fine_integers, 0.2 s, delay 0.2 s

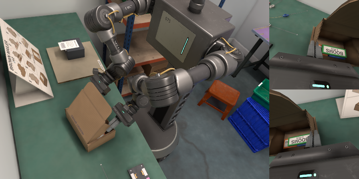R 562 -81 111, 82 0 -58, -1 -100 -1, 2. L 562 127 110, 82 0 -58, 1 -100 1, 2. Camera 859 498 973, -48 -44 -76, -79 59 16
56201,-8106,11077,-27893,219,-14413,228,56158,12711,10953,27870,130,14389,228

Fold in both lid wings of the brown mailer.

56214,-8085,11047,-27882,189,-14459,0,56215,12695,10922,27864,135,14393,1766
